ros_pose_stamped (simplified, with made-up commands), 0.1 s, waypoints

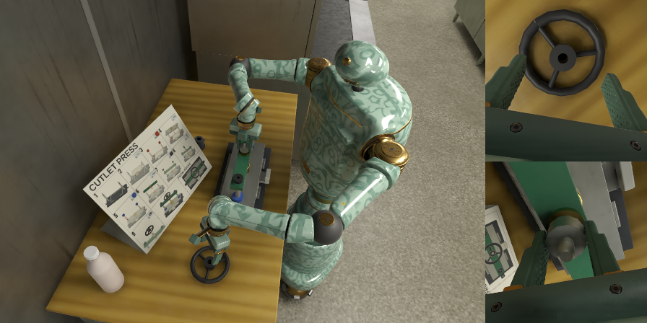R 387 -97 1139, 0 0 -100, -80 59 0, 37. L 616 247 1060, 24 5 -97, 20 -98 0, 80. Base. Camera 679 718 2051, -22 -62 -76, -95 30 3
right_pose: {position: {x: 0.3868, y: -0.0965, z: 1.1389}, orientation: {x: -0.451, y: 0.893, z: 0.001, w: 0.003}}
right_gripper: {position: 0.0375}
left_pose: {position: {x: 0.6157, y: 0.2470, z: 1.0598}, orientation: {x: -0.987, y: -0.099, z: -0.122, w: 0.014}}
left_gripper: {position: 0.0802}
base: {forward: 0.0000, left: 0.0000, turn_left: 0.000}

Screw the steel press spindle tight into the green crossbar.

right_pose: {position: {x: 0.3864, y: -0.0965, z: 1.1387}, orientation: {x: -0.456, y: 0.890, z: 0.001, w: 0.002}}
right_gripper: {position: 0.0505}
left_pose: {position: {x: 0.6156, y: 0.2471, z: 1.0599}, orientation: {x: -0.987, y: -0.097, z: -0.124, w: 0.015}}
